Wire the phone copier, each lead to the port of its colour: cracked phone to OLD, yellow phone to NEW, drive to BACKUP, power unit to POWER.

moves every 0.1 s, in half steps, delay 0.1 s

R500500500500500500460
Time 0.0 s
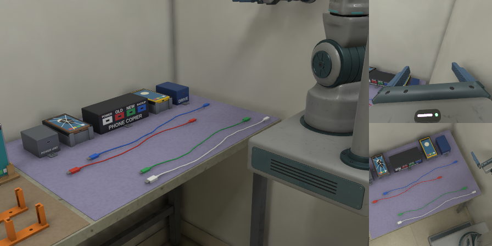C522 R548523596425508566561468572110e594460491

R491506491494500493460
R477516478487500481460
R463522466480498471468
R456526460480498467500
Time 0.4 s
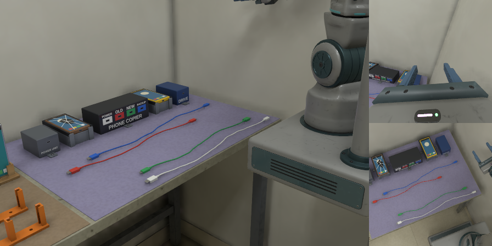C522 R544526592427522564556467576040e597460484

R451532458480496467500
R445536451480494467500
R439542446483492466500
R431548440486488467500
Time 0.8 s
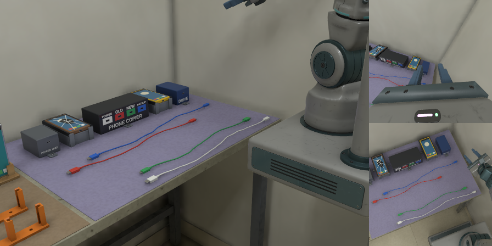C522 R532534581433548557545465582040e599460477

R424552435489484471500
R423554432489480475500
R421556431491478481500
R421558433495476487500
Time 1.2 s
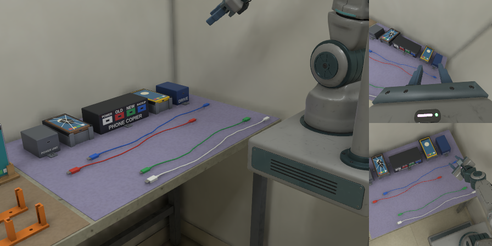C522 R514546565436565542524464590040e596460481

R421558433495474491500
R421556431495472496500
R421556431496470498500
R423556432496470500500
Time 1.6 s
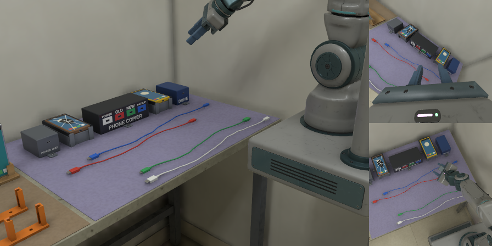C522 R497559551432568527503466594040e588460489

R422556434495470502500
R421556433492470503500
R421556433492472503500
R422556434492472503500
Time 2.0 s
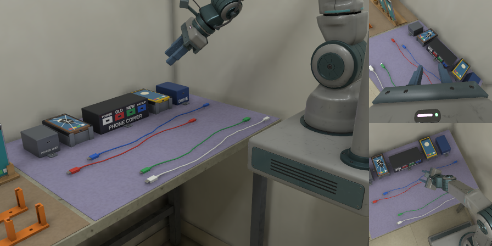C522 R480571537427568508484471594040e574463500

R422556434492472503500
R422556434490472502500
R422556434489472500500
R422554434489474500500
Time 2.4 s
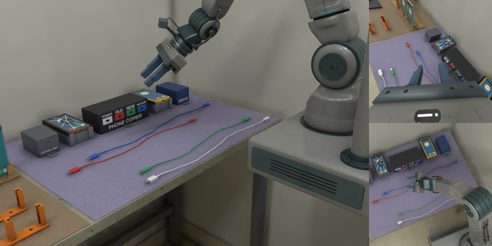C522 R466581524427567491467477592040e557471510

R424554435490474498500
R424554435491474496500
R423554437492476494500
R423554437491478491500
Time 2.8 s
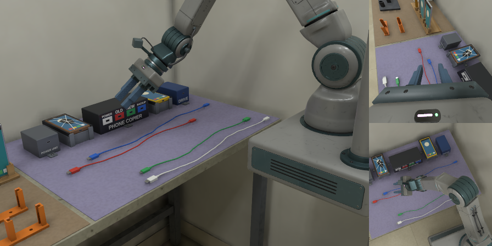C522 R447595509434569471448486584040e541483517

R426556436492478490500
R428556436493478490500
R429556439494478489500
R433556443494478489500
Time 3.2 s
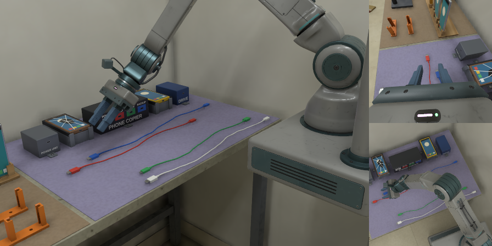C522 R432607495446572457434495575040e525497516

R445554453496482489500
R458546466497486492500
R474528479498492495500
R491512491
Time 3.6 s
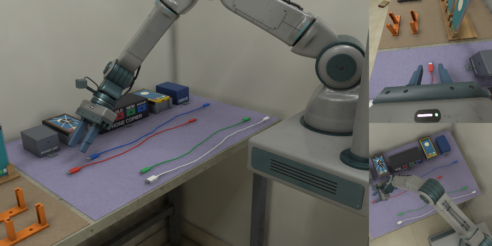C522 R424615489454574451427500569040e514510509

hold
R502498501
hold
hold
R499512497500500500487
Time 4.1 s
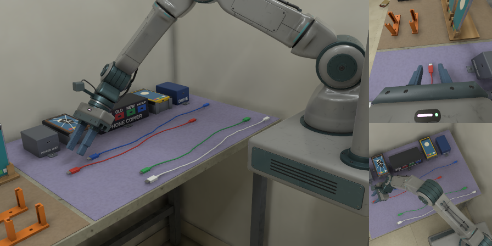C522 R424615489454574451427500569040e513510509

R496526494
R493536492
R493538492500502500500
R496534494
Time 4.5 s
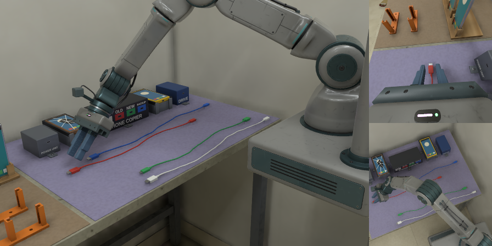C522 R423621487454574451427500569027e511515510

R497530497500502500500
R498522499
R500518500
R500510500
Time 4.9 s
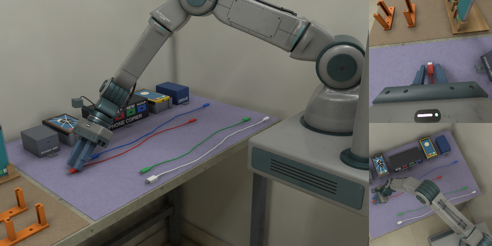C522 R422627487453574451428500570027e509519511

R500508500
hold
hold
R502502501500500500473
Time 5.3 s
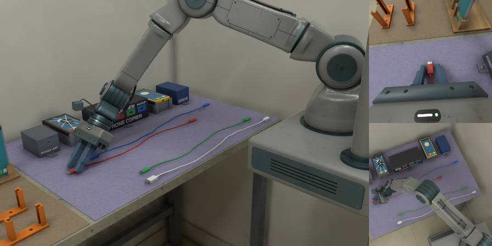C522 R422628486453574451428500570027e509520511

hold
hold
hold
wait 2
R504488511500502500500
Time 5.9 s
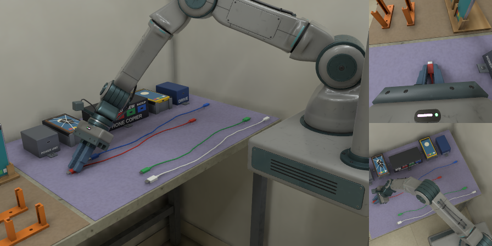C522 R422628486453574451428500570015e509520511

R510474522500506500500
R516460532500518500500
R519456535501530498500
R522462543501536498500
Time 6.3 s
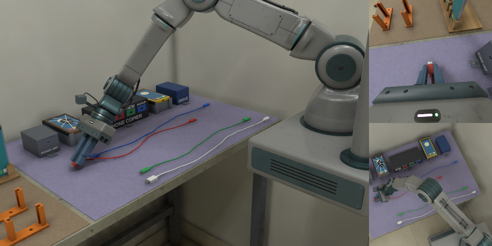C522 R425622491449574456435500576015e514511514

R525474551501536498500e537458525
R527484556502536496500e533468528
R527490556502536495500e530474525
R527496556503536493500e522476510
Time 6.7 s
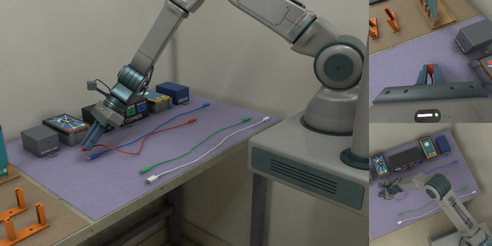C522 R431617504440576474461500592015e521504520

R527498556504536491500e513472486
R527498552502536490500e507472470
R527496552500536489500
R525496555501536487500
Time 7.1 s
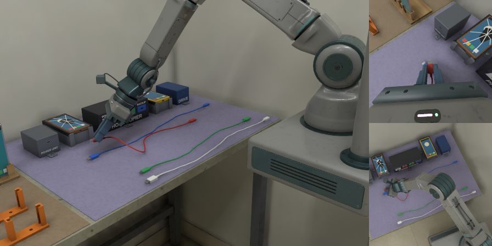C522 R437616515441580491486501599015e524498516

R525496555501536487500
R524498555501536487500
R524496553499536487500
R525496555499536488500
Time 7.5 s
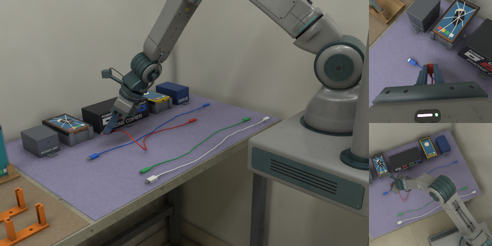C522 R442616527449586507513500599015e526496515

R525496557497536492500
R525498555498536495500
R525498555501538498500
R525500555503536503500
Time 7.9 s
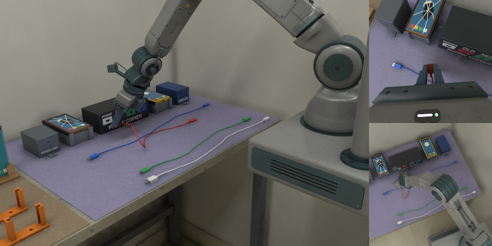C522 R447615538455588517536500593015e526494513

R523502552505534509500
R521508551508534512500
R514510546512532517500
R504512539518528519500
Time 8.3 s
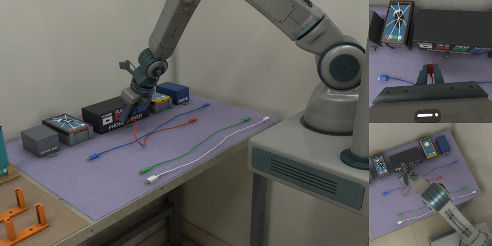C522 R452617550455583534561501579015e517498493

R493514534520522520500
R487510529513512515500
R485506524506504507500e479538478
R491504516502502501500
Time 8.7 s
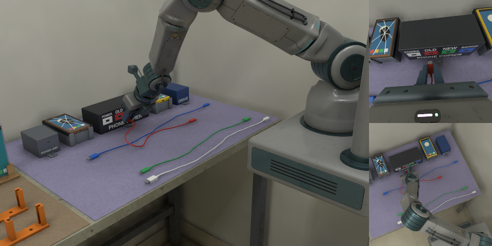C522 R450618556451574546569500573015e509511477

hold
hold
hold
hold
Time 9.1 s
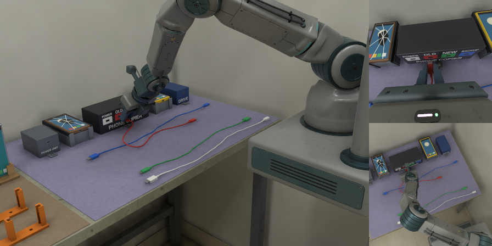C522 R449618557451574547569500572015e509512477

hold
R498498505
R492496512501502498500
R491496511
R493498510
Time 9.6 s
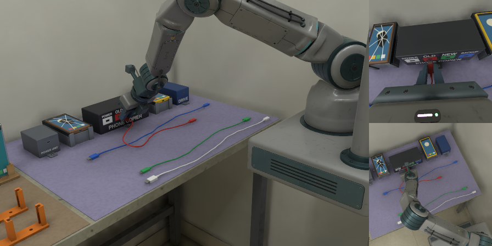C522 R447618559452574547570499572015e509511479

R495498506
R492500507
R489500510
R484498517
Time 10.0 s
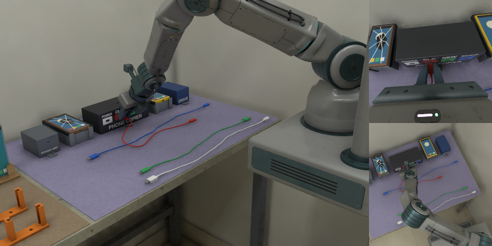C522 R447618560453574547570499572015e509511481

R477498522
R473498525
R474498523
R478496523502500505500
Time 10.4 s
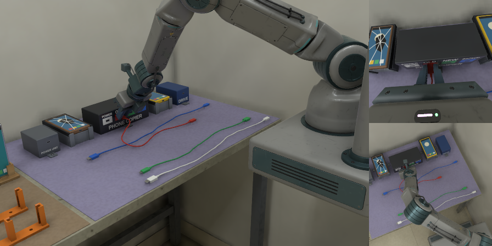C522 R446618561454576546569498572015e509510486

R484498515
R494498508
R499498502
R503498499
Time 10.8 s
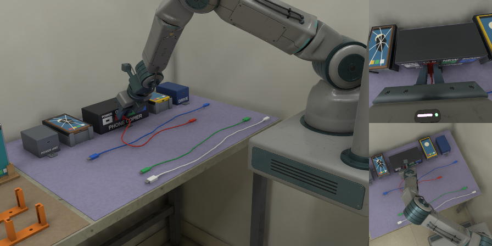C522 R446618561453575546569499572015e509511484

R503498499
hold
R504498500
hold
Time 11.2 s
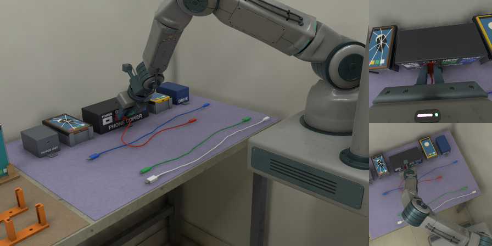C522 R446618561452574547569499572015e509511482

R504498500500500500513
hold
hold
hold
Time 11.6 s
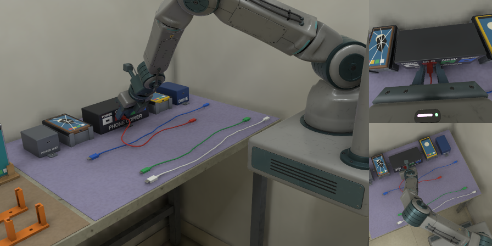C522 R446618561452574547569500572028e509511482

R501496498
R509480491
R518462484500504500500
R525454483500516500500
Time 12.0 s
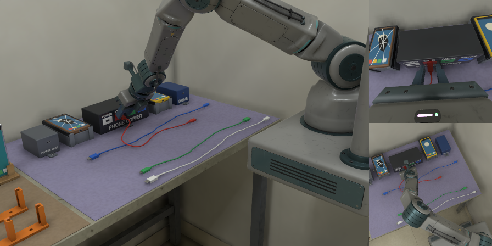C522 R448614559452574547570499571028e511507480

R531458485500530500500
R539470491501536498500
R547480499503538499512
R551490508502540501500e506496472
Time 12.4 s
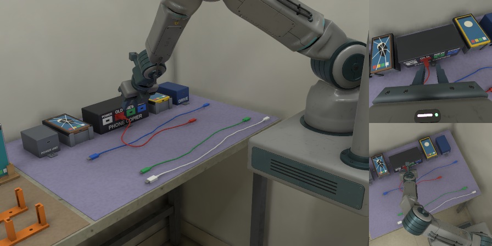C522 R456607557465574558585499553040e515503472

R552496511500540500500e505496489
R552500515502540501500e505494504
R552504515500540500500e503494508
R551502514503538499500e500498509
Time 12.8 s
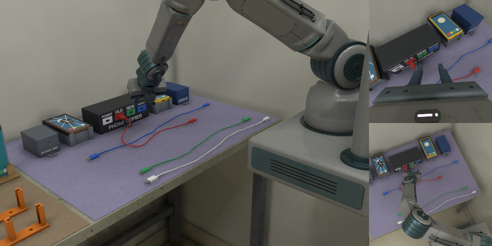C522 R467606560483573566597499526040e516502471

R552502515501538498500e502494516
R552502515500538500500e502492525
R552502517500540500500e501494527
R552502515500540500500e501494531
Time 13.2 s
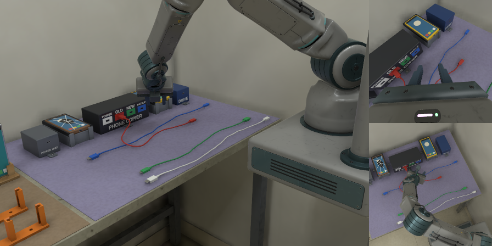C522 R478607563503573569600499498040e516500475

R552502515502538501500e501494536
R552504517502538501500e501496542
R552508517501538498500e498500543
R550514516501538498500e497504549
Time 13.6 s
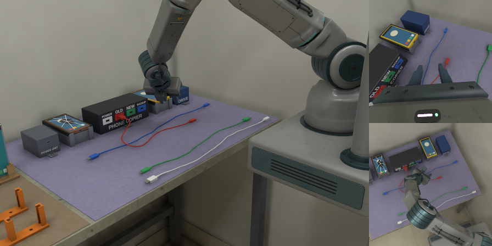C522 R491608566524572565594499466040e516500484

R549520513500538500500e494512548
R546528514500540500500e492518551
R542534515500538500500e489524552
R537536515502536501500e490526555
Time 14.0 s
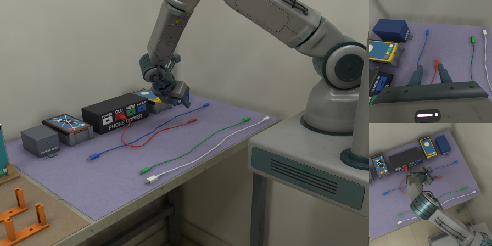C522 R499613569540571558583499444040e514503494

R533532510502534501500e492526551
R519520506500522500500e496516533
R508508501e499506513
hold
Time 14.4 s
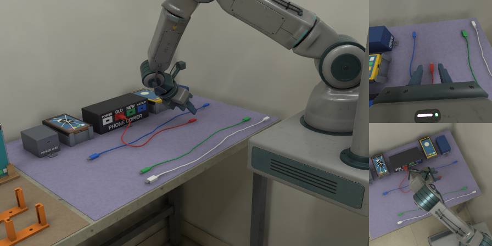C522 R503618570548571551573500431040e513507502

hold
R507512508500500500484
R514524513
R514532513
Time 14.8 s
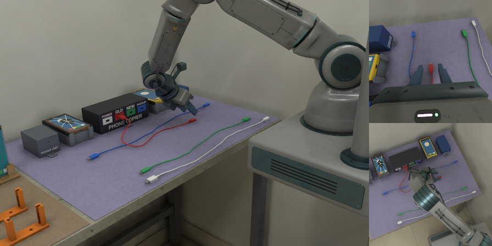C522 R505621572548571551573500431024e512508502

R509532509500502500500
R505526504
R502520501
R500514500
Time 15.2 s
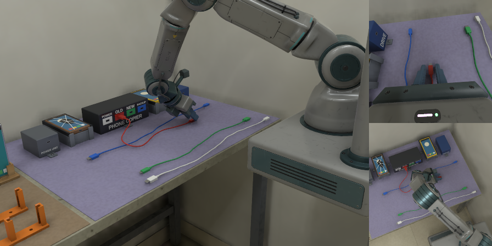C522 R506626573549571551572500431024e510512504

R498508499
hold
R500502500
R500502500500500500476
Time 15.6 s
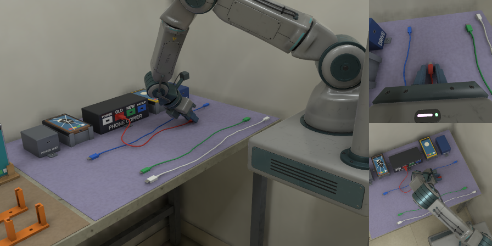C522 R506627573549571551572500431024e510513504

hold
hold
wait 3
R494486499499498502500
R487468494499494502500
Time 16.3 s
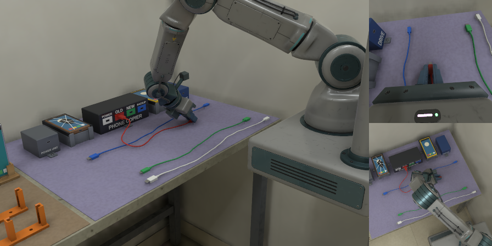C522 R506627572549571551572500431012e510512504

R482450487500486500500
R475440482500476500500
R465438475500468500500
R453444468500464500500
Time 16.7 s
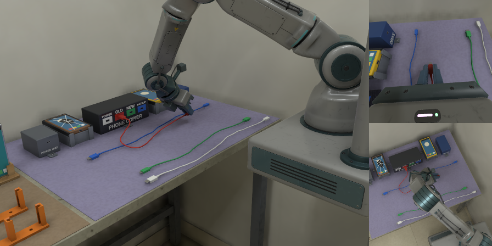C522 R500615569540572557582500443012e515502498

R440462462503462499500
R431480458503462499500
R428492454500464500500
R428498454499464502500
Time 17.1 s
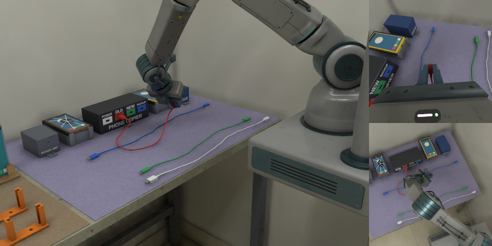C522 R488609561525571566594500465012e517498489

R430500455500462500500e498502460
R428500454500462500500e498504462
R428500454500464500500
R429500457500464500500
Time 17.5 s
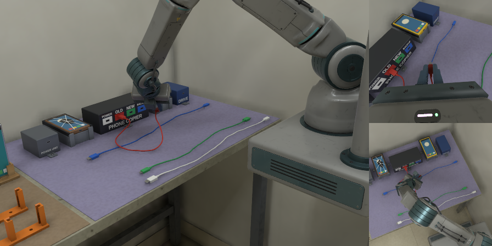C522 R471609550504571570600500495012e517499482

R428500456500462500500
R428498454499462502500
R430498455499462502500
R429500457500464500500
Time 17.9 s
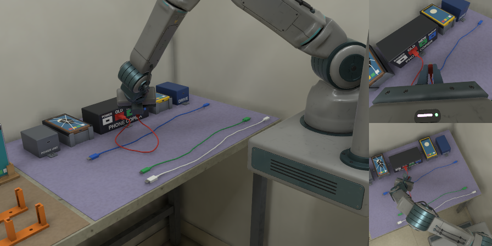C522 R456609541485571568597500522012e517499477

R428500456500464500500
R428500456501462503500
R429500459501462503500
R429502459500462500500e491516487
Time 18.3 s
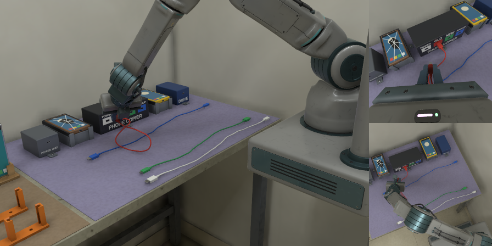C522 R441609532466571562588500548012e515502474

R429512468500464500500
R433522478500466500500
R444534497499470502500
R460536510499474502500
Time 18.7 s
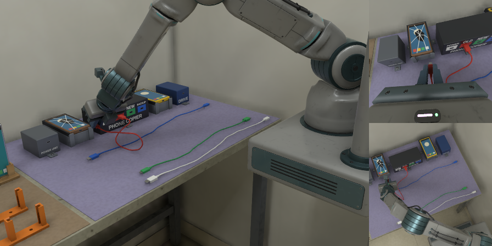C522 R428613527454571553575499566012e511508473

R474528514500484500500
R480512515
R488504512
R496500505
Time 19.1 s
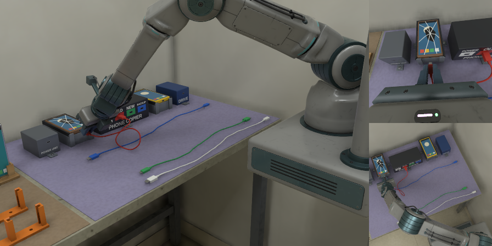C522 R422618530449571548568500573012e508513474

hold
hold
hold
hold
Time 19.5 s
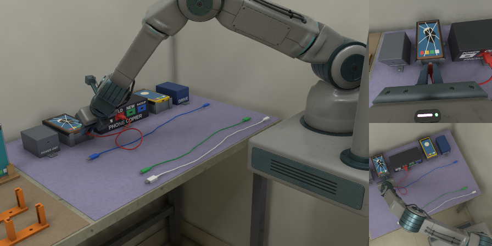C522 R422618530449571548568500573012e508513475

hold
hold
hold
R495502506
R491502511500498500500
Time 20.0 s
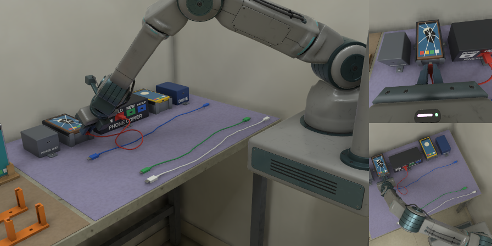C522 R421618530449571548568500573012e508514475

R491502511
R493500506
R494500504
R492500507
